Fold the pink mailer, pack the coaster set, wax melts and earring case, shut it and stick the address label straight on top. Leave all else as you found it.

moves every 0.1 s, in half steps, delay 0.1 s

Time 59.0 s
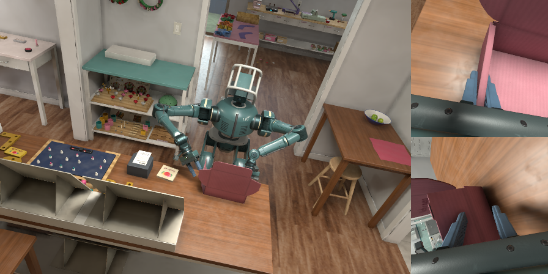C537 R535791549554563445439575526046e466753642 L606803538491576436401500515009e675731597

R544504487482520503500
R541508487483518505494
R535506485489510514500
R528506481497500529495e533470459
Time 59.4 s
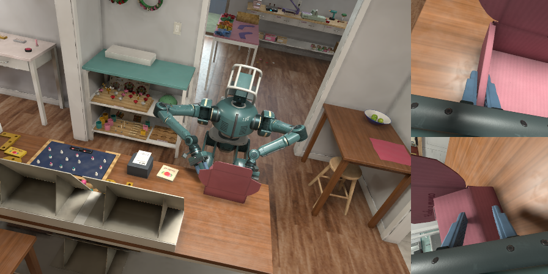C537 R545791547542555428440576523040e470749637 L606803538491576436401500515009e675731597

R521508483504496537500
R514516488506494538500
R508522493506496538500
R507526495504496539500
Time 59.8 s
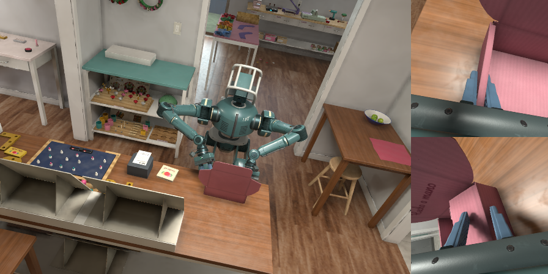C537 R549792545531564429424561522038e476743631 L606803538491576436401500514009e674731597

R505530497507494539500
R505536497508494537500
R504536495508496537500
R504536495508496537495e549476468
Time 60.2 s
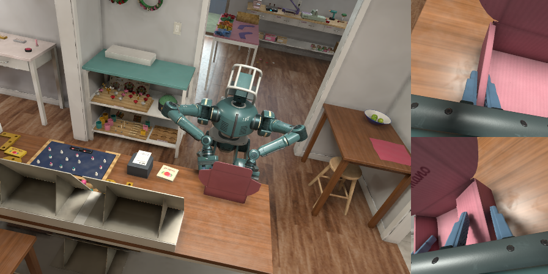C537 R550795545514571432409537520039e483738625 L606803538491577436401500514009e674731597

R503536497508494537497
R501534498508494537490
R498534499510496536495
R498530499509498533491
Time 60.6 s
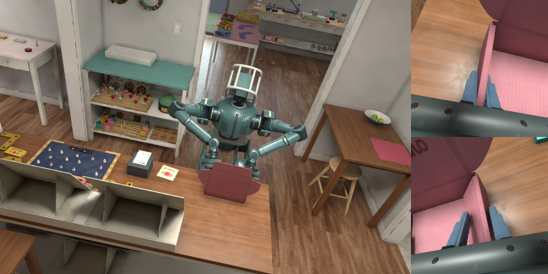C537 R550799545495575434402509517031e493733619 L606803538491577436401500514009e674731597

R491520498509498530500
R486512499508500525490
R490510497507502516490
R488514498507504511490
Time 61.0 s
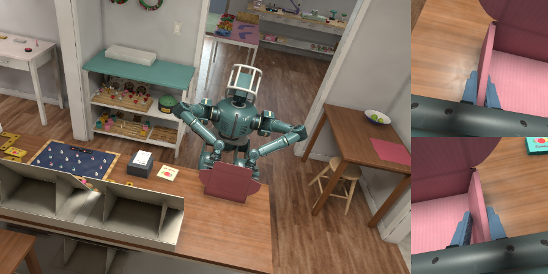C537 R549801545482575436402490515027e500730616 L606803538491577436401500514009e674731597

R490516497506504502490
R490516497505504494490
R490514497505504491490
R491516498505504491491
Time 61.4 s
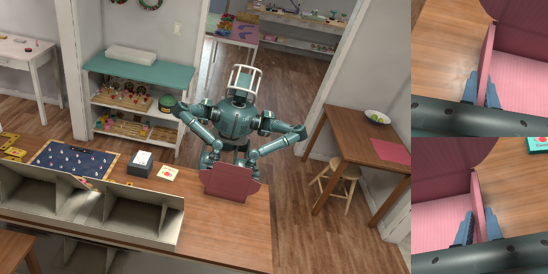C537 R548801545487575435401495515019e497731617 L606803538491577436401500515009e675731597

R493526497505502497500
R495538496
R495552496
R495562496
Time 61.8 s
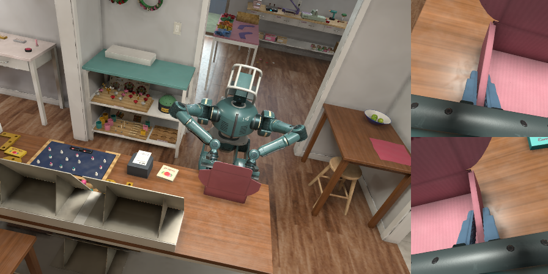C537 R548801546491575434401501515014e494733618 L606803538491577436401500515009e674731597

R495562496510502500490
hold
R500550497508500499497
hold
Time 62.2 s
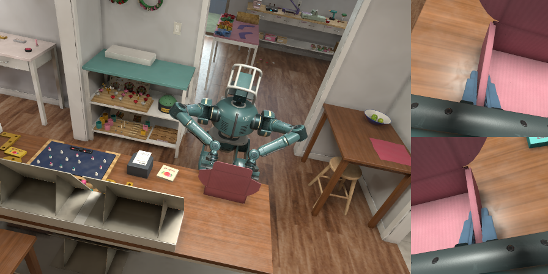C537 R547803545489574434401500516009e495734617 L606803538491577436401500515009e674731597

R500550497507500498500
hold
hold
hold
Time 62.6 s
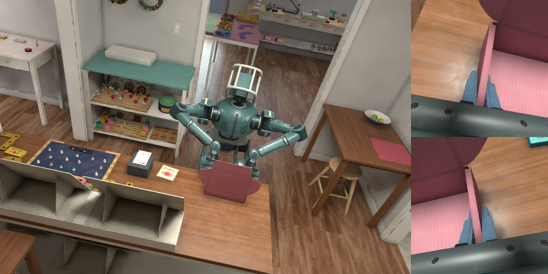C537 R547804546489575434401499516009e495734617 L606803538491577437401500515009e674731597

R500546497507500498503 L500532497500500500510
hold
hold
hold
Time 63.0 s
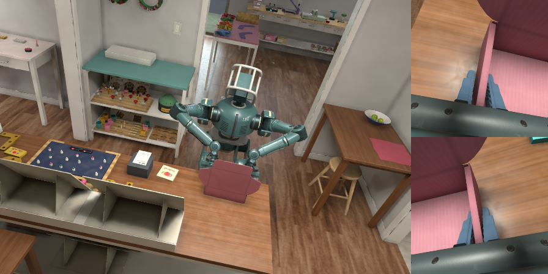C537 R548805546490577437401500516013e495734617 L606804538491578438401500515019e674731597

R498534493499500502509 L502528494497498500503
R498518493 L502512494
R495494493e503490503 L502488494
R494456498504502501500 L504454495501498498500
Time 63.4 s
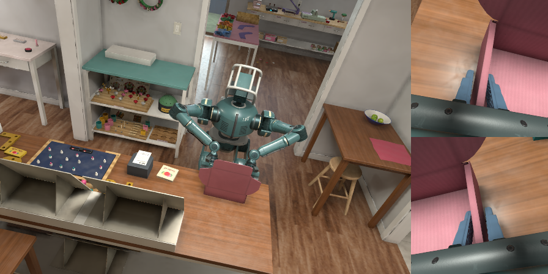C537 R548805546491578438401501515022e495734617 L606804538490578439401499515022e675731597

R497414507517502498516 L506418502514498496505
R478410521525502497500 L520408511525498494500
R445438527527504496525 L540420514532500495506
R415472529522506495500 L564442513535500495500
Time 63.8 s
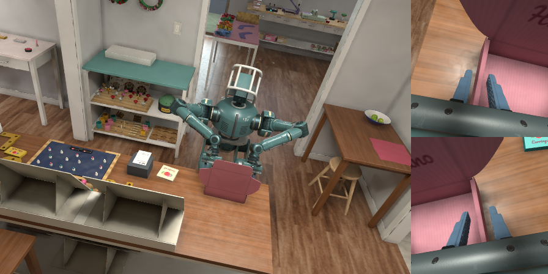C537 R546791548491584447401500516038e494728622 L608790539493584447401500514027e676725601

R400492532517508495527 L585460512536500493507
R394502533515508497500e442516553 L597470511536500493500
R394504533515508497528e446518554 L598472512538500494500
R394506533515508497500e450522552 L572482509527500496500
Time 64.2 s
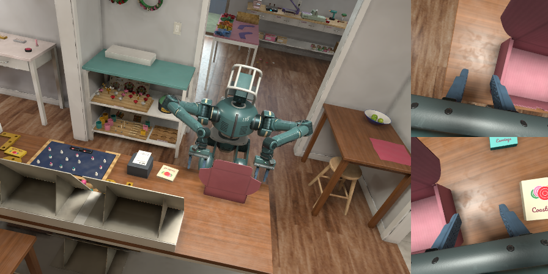C537 R526787554492591460402501521073e481730632 L624779542496596471401500515040e684725605

R391506533514508498528e456522552 L530494504512500497500
R391506533514508498500
R397504533515508497500
R427502524511506499500
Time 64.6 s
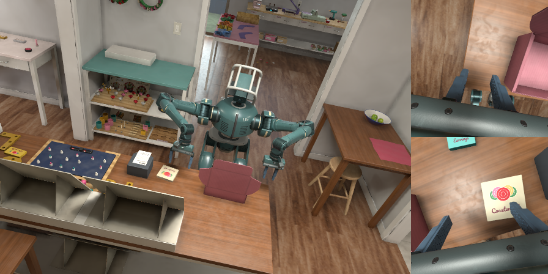C537 R503788562492595470404500527109e471735644 L633777544497599483401500515040e687726606

R470502509
R494502501
R500502500500500500500
hold
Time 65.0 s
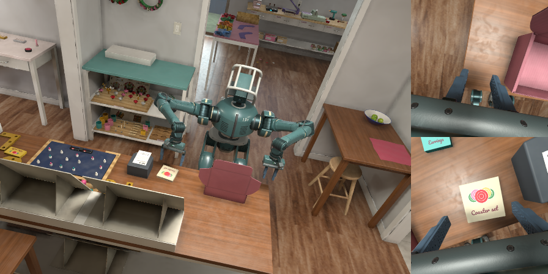C537 R494788565492597475404500529110e468737647 L633777544497599483401500515040e687726606

hold
R501500498
L502500501
L503500503
hold
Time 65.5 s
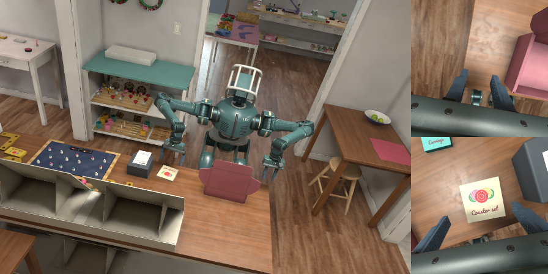C537 R494788565493597475404500529110e468737647 L633777544497599483401500515040e687726606

L502500501
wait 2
R495536493
R489568488
R487576487
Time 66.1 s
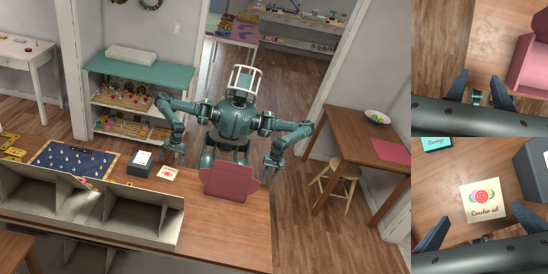C537 R493791564492596475404500529110e468738647 L633777544497598483401500515040e687726607

R492562488e500516487
R494554488e503510487
R497546488
R498528493
